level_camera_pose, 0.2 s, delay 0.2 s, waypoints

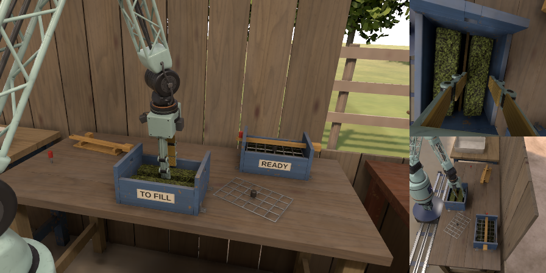R -114 487 917, 3 98 19, 19 -19 96, 64. Base. Camera 580, 2 37 93, 100 -4 0
R472622479503598519519481596064 B500500500

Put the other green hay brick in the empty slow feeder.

R472622480503598519519481596055 B500499500
